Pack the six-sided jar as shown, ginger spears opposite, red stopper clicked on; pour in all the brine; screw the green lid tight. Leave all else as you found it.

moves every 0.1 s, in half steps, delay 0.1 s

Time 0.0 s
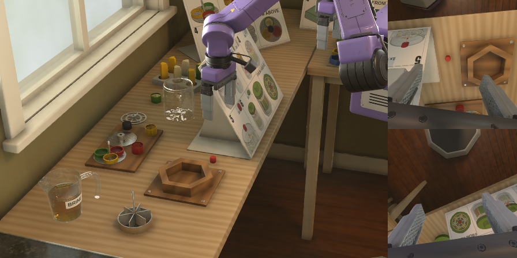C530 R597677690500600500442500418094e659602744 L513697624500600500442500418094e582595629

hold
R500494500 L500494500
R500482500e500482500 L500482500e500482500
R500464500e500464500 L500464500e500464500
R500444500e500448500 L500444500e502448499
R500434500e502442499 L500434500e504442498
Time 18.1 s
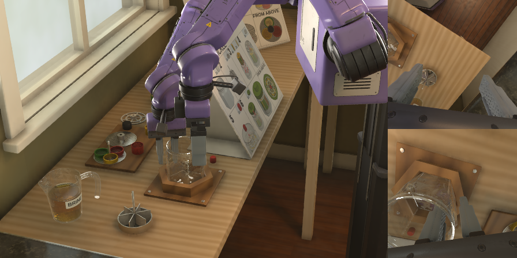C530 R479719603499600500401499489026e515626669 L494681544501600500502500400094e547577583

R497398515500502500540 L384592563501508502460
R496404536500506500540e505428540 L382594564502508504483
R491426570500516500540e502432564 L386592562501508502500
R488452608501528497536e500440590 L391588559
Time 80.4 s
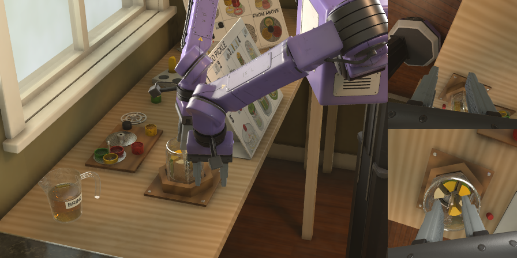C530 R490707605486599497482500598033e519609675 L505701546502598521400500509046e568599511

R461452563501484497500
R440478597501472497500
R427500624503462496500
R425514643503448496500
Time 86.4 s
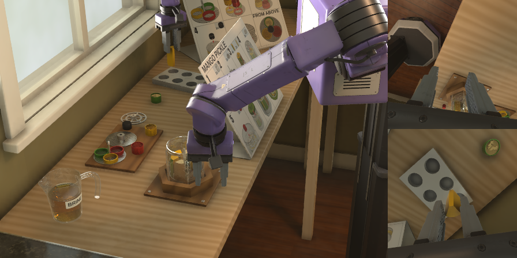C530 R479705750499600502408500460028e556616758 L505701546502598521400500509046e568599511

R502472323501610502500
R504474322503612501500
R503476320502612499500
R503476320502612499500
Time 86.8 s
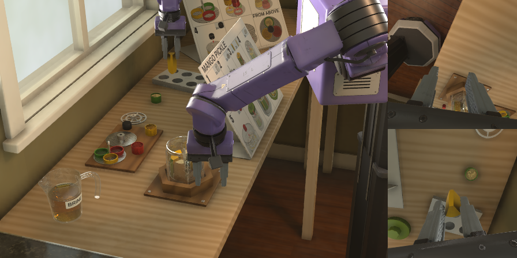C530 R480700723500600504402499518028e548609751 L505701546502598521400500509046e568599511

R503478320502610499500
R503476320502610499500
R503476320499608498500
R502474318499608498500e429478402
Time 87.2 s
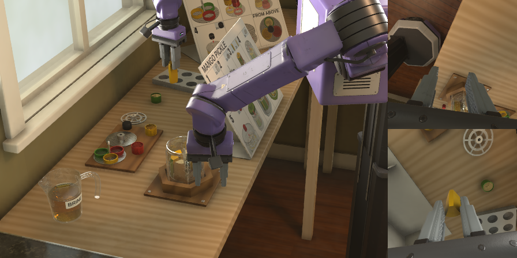C530 R480696696503600505429499571028e536605739 L505701546502598521400500509046e568599511

R504474317499608498500
R506474317499608498500
R506476317498610496500
R509478317498610496500
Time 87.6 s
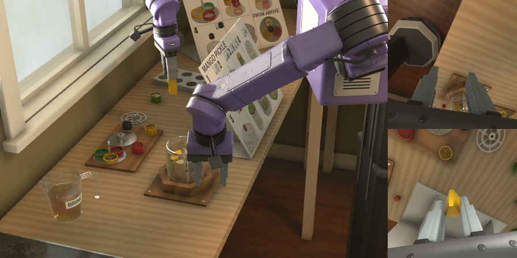C530 R481692668506600503480498598028e526602722 L505701546502598521400500509046e568599511

R513482317495612496500
R517482317496612497500
R524482316496606497500e475500382
R531482317496596497500e484500378
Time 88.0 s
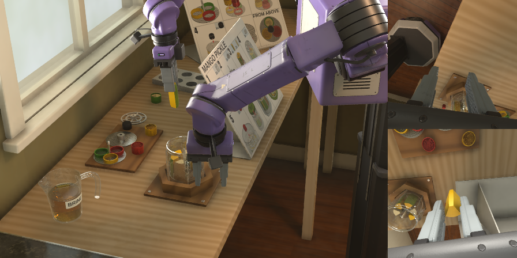C530 R482689640508600498539499592028e520602704 L505701546502598521400500509046e568599511

R539482320496578497500e492502376
R544490328496560497500e497510377
R543512353497538499500
R536542387
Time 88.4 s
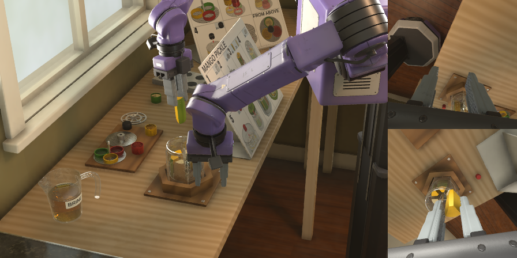C530 R488686613508600494573499569028e519603685 L505701546502598521400500509046e568599511

R524574429
R512596462497504499500
R505610484
R502614495
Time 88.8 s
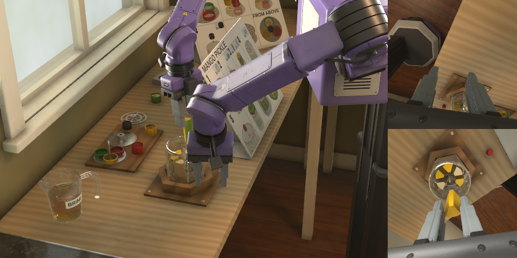C530 R492697601507599493577499564028e517611676 L505701546501598521400500509046e568599511

R501600497498500501500
R502582499
R502564499
R502550499
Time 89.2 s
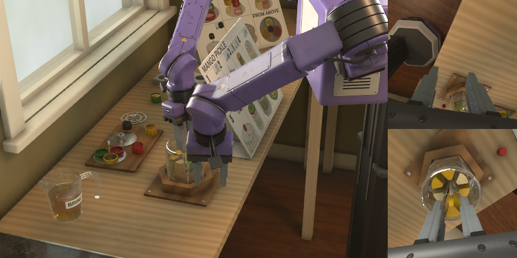C530 R492713601507599492577499564028e515619674 L505701546502598521400500509046e568599511

R500532500
R500518500
hold
hold
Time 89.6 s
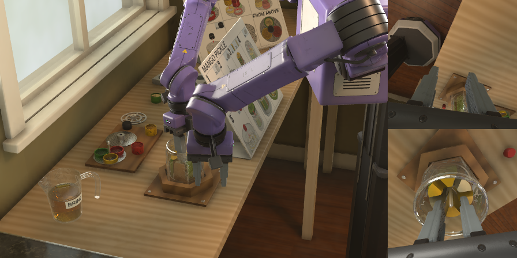C530 R492718601507599492577500564028e515622673 L505701546502598521400500509046e568599511

hold
R501500502500500500510
R501500502500500500504
hold
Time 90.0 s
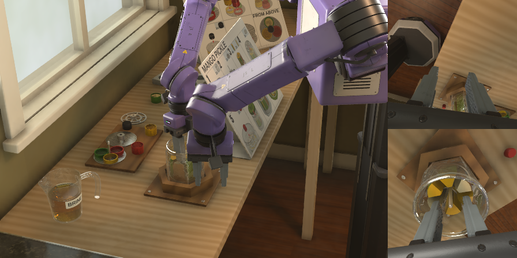C530 R492718601507599492577500564032e515622673 L505701546502598521400500509046e568599511

hold
hold
hold
hold
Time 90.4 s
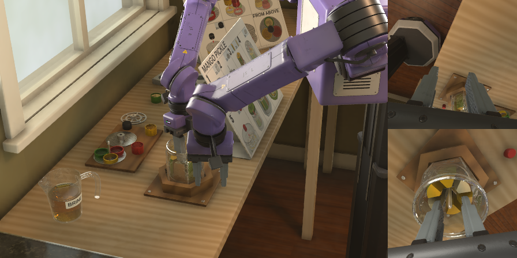C530 R492718601507599492577500564032e515622673 L505701546502598521400500509046e568599511

hold
hold
hold
R497486504
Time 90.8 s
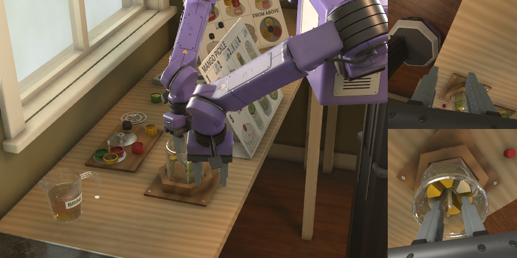C530 R492718601507599492577500564032e515622673 L505701546502598521400500509046e568599511

R493470508
R487456518
R483448524
R485438524
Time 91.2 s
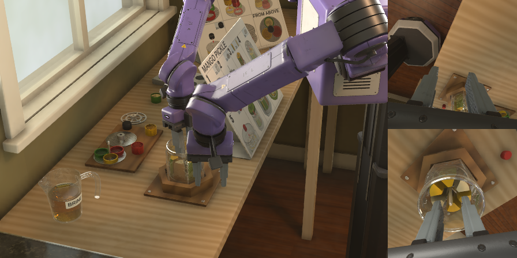C530 R490713603507599492577500564032e515619676 L505701546502598521400500509046e568599511

R489432522500502500514
R484440535500506500500e508456532
R474458559502514499500
R459484594503526501500
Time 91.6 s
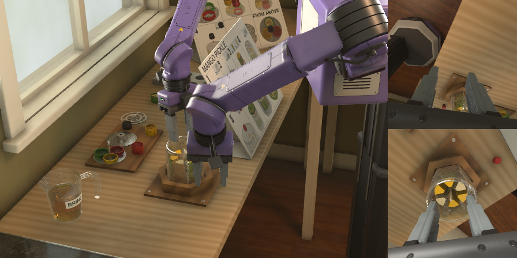C530 R488703608506599492579500562046e516612681 L505701546502598521400500509046e568599511

R447504623504538503500
R439520642504548503500
R435528653505552502500
R436534655505552502500
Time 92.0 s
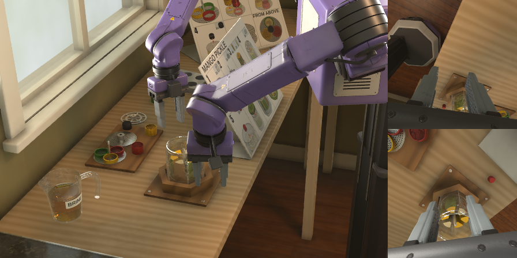C530 R479705628503600492591500542046e515610695 L505701546502598521400500509046e568599511

R437536652507552501500
R437538652507552501500
R437538652507552501500e507512562
R436538655505550502500
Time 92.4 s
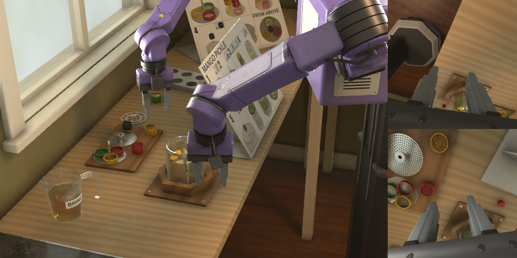C530 R468711652501600495599500515046e516612707 L505701546501598521400500509046e568599511

R435536653505550502500
R436538655507550501500
R437538652507548501500
R439538647507542501500
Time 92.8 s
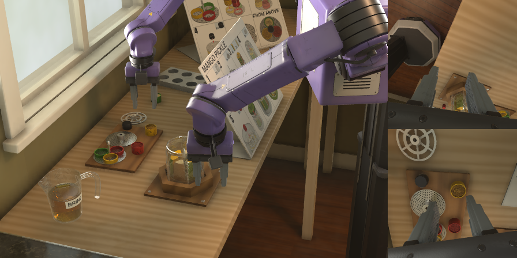C530 R458717676500600498599500488046e517616715 L505701546501598521400500509046e568599511

R443534638504532500500
R454528614503520501500
R466522590503512501500
R479512554
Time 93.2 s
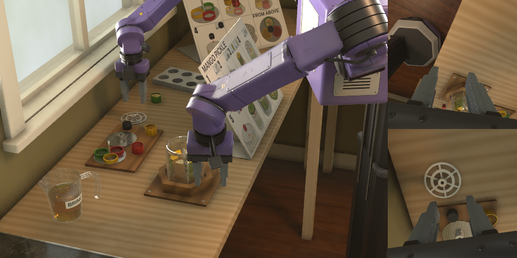C530 R450722695500600500597500474046e517622720 L505701546502598521400500509046e568599511

R490506528
hold
hold
hold
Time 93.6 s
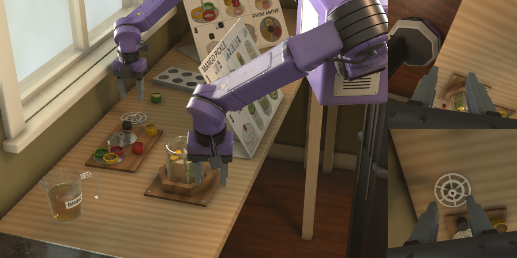C530 R449722699500600500596501473046e517624721 L505701546502598521400500509046e568599511

hold
R499520498
R498540496
R500566496
R498578496
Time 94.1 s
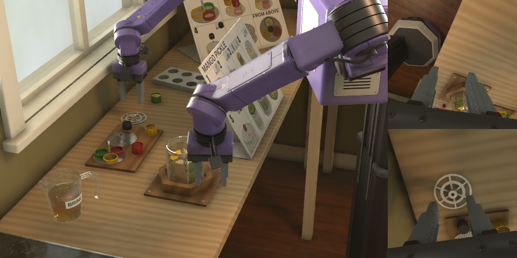C530 R448727698500600501596500473046e516627720 L505701546501598521400500509046e568599511

R499574498
R500560500
R500536500
R500518500
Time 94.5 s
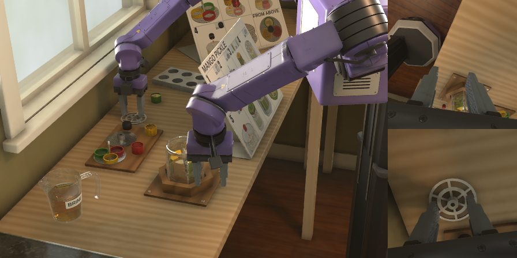C530 R448738698500600501596500473046e515634717 L505701546502598521400500509046e568599511

hold
hold
hold
R500500500500500500463
hold
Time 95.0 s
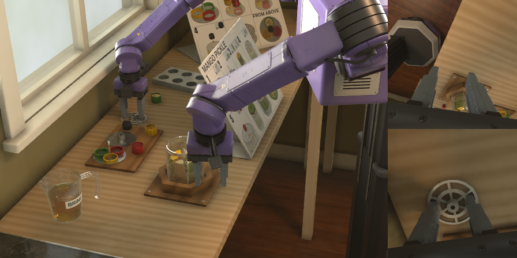C530 R448738698500600501596501473044e514635717 L505701546502598521400500509046e568599511

hold
hold
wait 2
R504480500
R512458498500498500500
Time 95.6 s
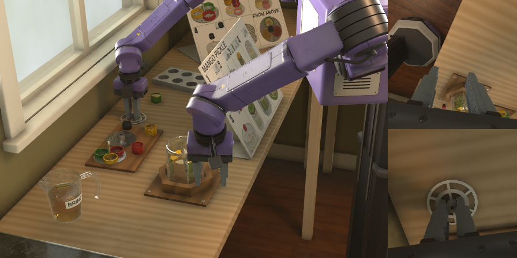C530 R448738698500600501596500473017e514635717 L505701546502598521400500509046e568599511

R538434491500496500500e520424530
R568424478499490498500e531404538
R591422455499482498500
R596424429499472498500
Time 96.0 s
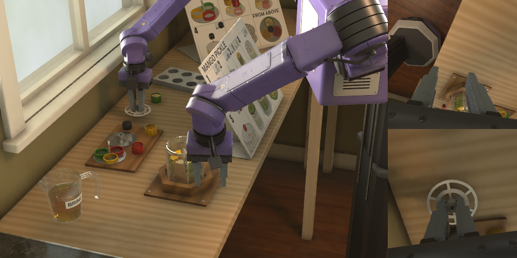C530 R456727696499600500597501477017e518622723 L505701546502598521400500509046e568599511

R578430398501464497500
R553434373501460497500
R534440354501456497500
R527446344500456500500
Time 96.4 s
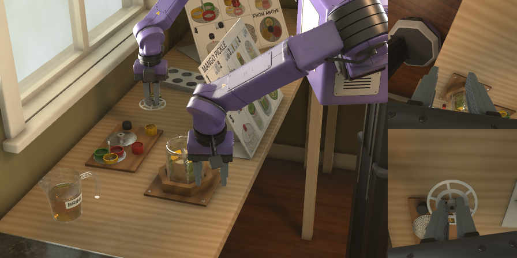C530 R466717678499600500600501497017e520611719 L505701546502598521400500509046e568599511

R528450341500454500500
R532452341500454500500
R538452343500452500500
R540454344500452500500e492482407
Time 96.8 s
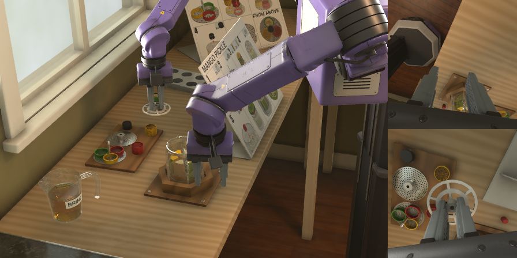C530 R471709653499600501598500522017e517608706 L505701546502598521400500509046e568599511

R550456345500452500500e498482409
R562460350500452500500e503482410
R583468360500450500500
R601480373499452498500
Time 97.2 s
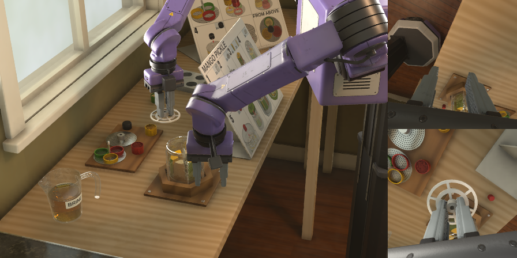C530 R480702630499600501588500547017e517605692 L505701546502598521400500509046e568599511

R614496391499460498500
R617512409497470499500
R605520434498482501500
R586520457498490501500
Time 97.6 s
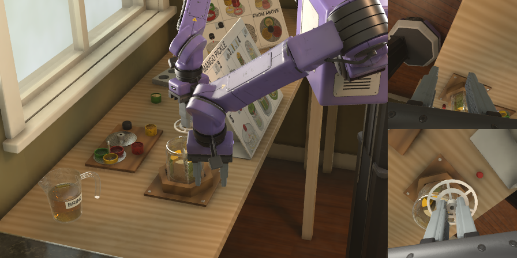C530 R498703614499600500578501562017e519604682 L505701546502598521400500509046e568599511

R556514478
R529508491499498498500
hold
hold
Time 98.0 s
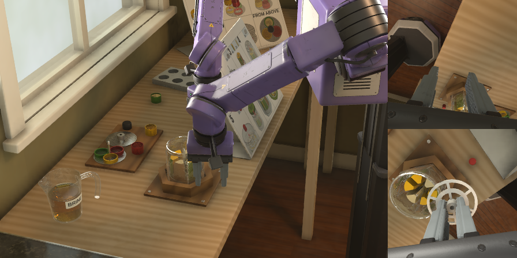C530 R505705611499600500577501564017e520604680 L505701546502598521400500509046e568599511

hold
hold
R485500492
R467500484
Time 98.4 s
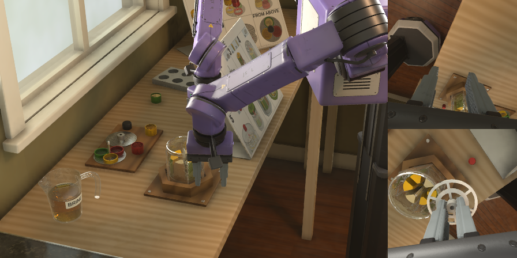C530 R505705611499600500577501564017e519604680 L505701546502598521400500509046e568599511

R448500473
R436500468
R437502470
R443504473
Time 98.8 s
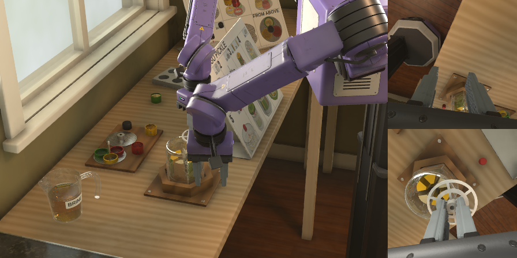C530 R496705607500600500577500564017e518608676 L505701546502598521400500509046e568599511

R458508479
R469512484
R482520491
R491526496
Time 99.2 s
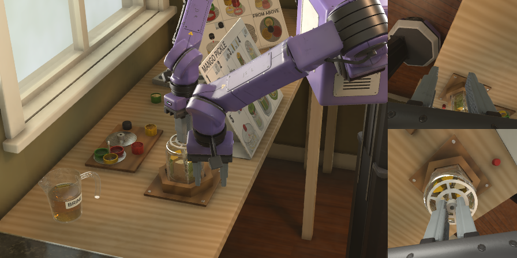C530 R490706604500600500577500564017e517613673 L505701546501598521400500509046e568599511

R497532499e498514488
R498530501
R500522500
hold
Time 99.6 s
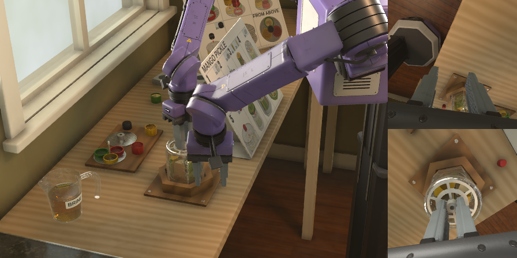C530 R490711603499600500577500564017e517615671 L505701546502598521400500509046e568599511

hold
R501502502
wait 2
R500502500
R500506500
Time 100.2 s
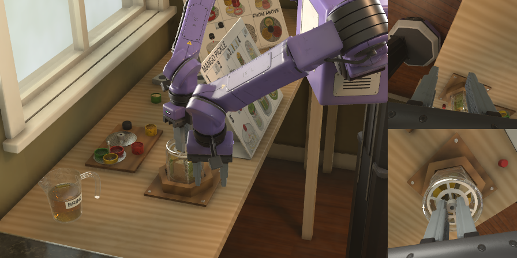C530 R490712604499600500577501564017e517615671 L505701546502598521400500509046e568599511

R501510502
R501514502
R501516502
R503516501
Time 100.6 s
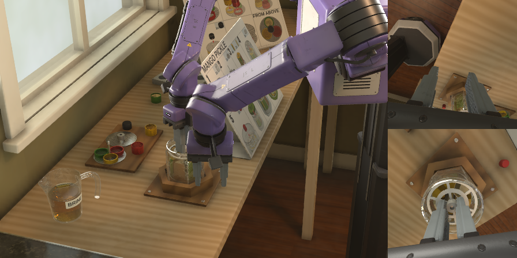C530 R490714604499600500577501564017e517616671 L505701546502598521400500509046e568599511

R503516501
R503516501
R501516502
R500512500
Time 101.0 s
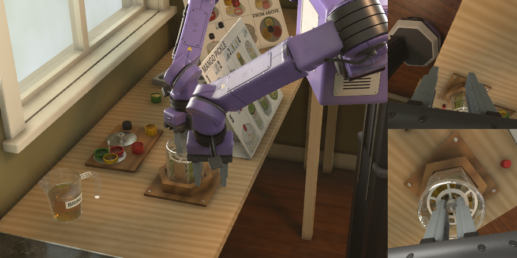C530 R490716604499600500577500564017e516618671 L505701546502598521400500509046e568599511

R500508500
hold
hold
R500504500500500500511
hold
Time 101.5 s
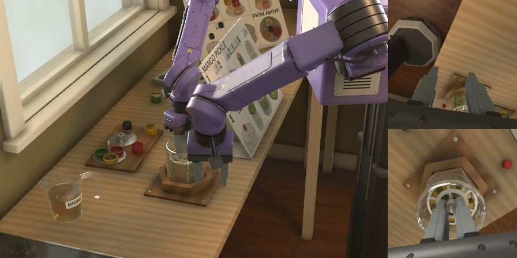C530 R490717604499600500577500564017e516618670 L505701546501598521400500509046e568599511

hold
hold
R500492500 L503502510
R500472500 L509506531
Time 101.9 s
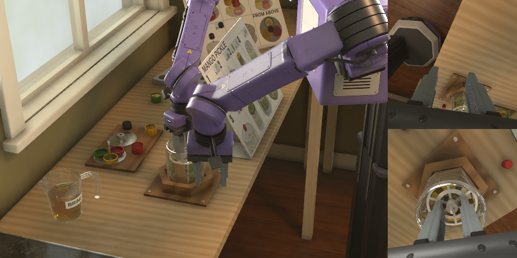C530 R490717604500600500577500564028e516619670 L505701547501598521400500509046e568599511

R502444504 L520512564
R507410510500498500500 L531518603
R521384523500496500536 L542524636e436468554
R537370541500492500500 L546528657e416462573
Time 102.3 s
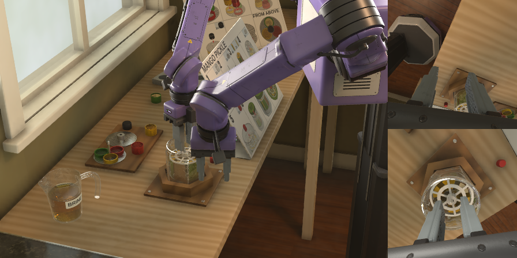C530 R491706605499600500576501565042e518611674 L508703559502598521400500509046e562595515

R555366562502488499500 L548530665500500500500e403462596
R567370580502482499500 L547530667e397462619
R570376595502476499500 L545532668e397466644
R567384607502470499500 L540534671e402474666
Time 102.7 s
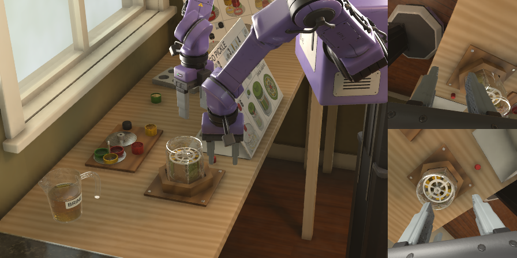C530 R500686615499600500571501571064e523595688 L515708585501598520400500509046e546589533

R559390618501464497500 L528538670e410490678
R550398630501460497500 L507542670e420512675
R536410639501458497500 L485546666e429534659
R521426649502456499500 L463550654e436556633
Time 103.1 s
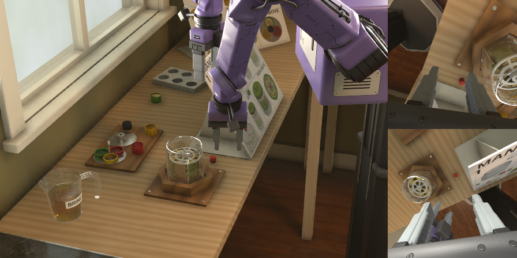C530 R508669635499600499555501583064e533586710 L517715611502598520400500509046e533589560

R505446657504456498500 L451550636e445566603
R493464664504456498500 L450544607e456564572
R484484668504458498500 L459532578
R480500669502458499500 L474518545
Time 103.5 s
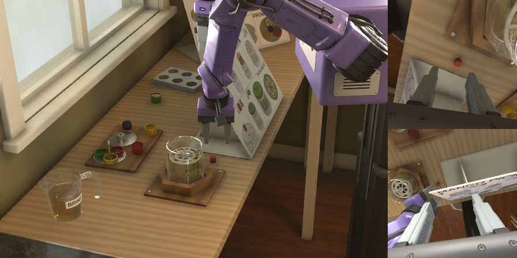C530 R507662660499600499534501594064e546588732 L510722629502598520400500509046e525598574

R477514668502458499500
R479526667502460499500
R480536666504460498500e567594598
R488546664504460498500e565626599
